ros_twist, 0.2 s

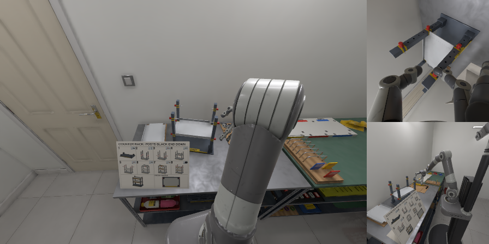R 569 -249 318, 68 39 -62, -72 26 -64, 26, tips 0 -26 175, 30 125 157, 0 24 178, -30 124 157. Base. Camera 23 139 805, 75 -17 -64, -22 -97 0

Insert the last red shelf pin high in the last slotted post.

twist: {linear: {x: -0.012, y: -0.027, z: 0.001}, angular: {x: 0.00, y: 0.00, z: 0.00}}
gripper: {position: 0.026}
thumb: {thumb_x: 0.000, thumb_y: 0.000, thumb_z: 0.000}
index: {index_x: 0.000, index_y: 0.000, index_z: 0.000}
middle: {middle_x: 0.000, middle_y: 0.000, middle_z: 0.000}
ring: {ring_x: 0.000, ring_y: 0.000, ring_z: 0.000}
cmd_vel: {linear: {x: 0.000, y: 0.000}, angular: {z: 0.00}}
